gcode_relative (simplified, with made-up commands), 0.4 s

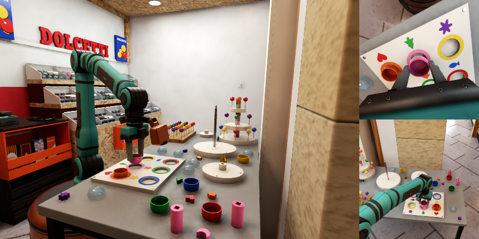R 584 -61 836, 0 0 -100, -17 98 0, 50. Camera 1222 -545 1101, -64 75 -15, 76 65 1

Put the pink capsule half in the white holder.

G91 G1 X-0.2 Y0.2 Z-13.5 A-0.1 B-0.1 C-0.1 S46.7
